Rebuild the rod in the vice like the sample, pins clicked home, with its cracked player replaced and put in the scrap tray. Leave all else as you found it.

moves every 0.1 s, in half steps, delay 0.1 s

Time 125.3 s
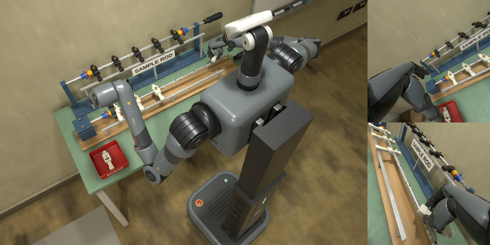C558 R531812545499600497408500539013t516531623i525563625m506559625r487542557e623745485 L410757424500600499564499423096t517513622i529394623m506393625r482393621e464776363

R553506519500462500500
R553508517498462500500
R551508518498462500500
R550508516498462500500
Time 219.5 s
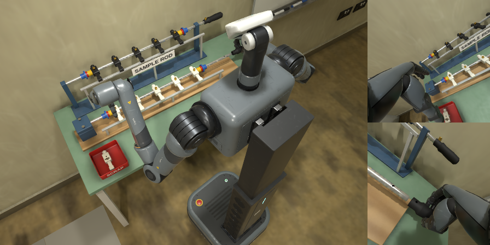C558 R568825572500600502449499586027t516525623i525568624m506568624r487542556e618763470 L411757426500600499563500422096t517513622i529394623m506393625r482393621e464776364

R500500498
R496500497
R491500495
R489500495
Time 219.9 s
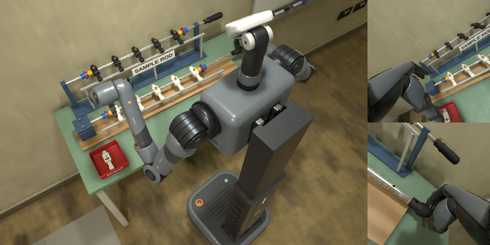C558 R568825572500600502449499586027t516525623i525568624m506568624r487542556e618764470 L411757426500600499563500422096t517513622i529394623m506393625r482393621e464776364

R489500495
R489500495500498500500
R489498495
R489498493
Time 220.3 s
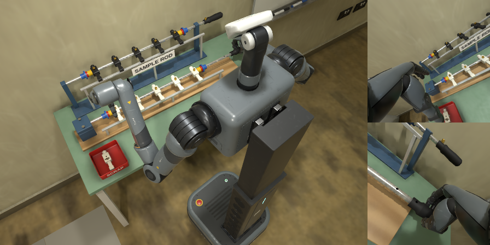C558 R565825571500600501449499586027t516525623i525568624m506568624r487542556e618764470 L411757426500600499563500422096t517513622i529394623m506393625r482393621e464776364

R489500493
R491500493
R491498493
R491498495
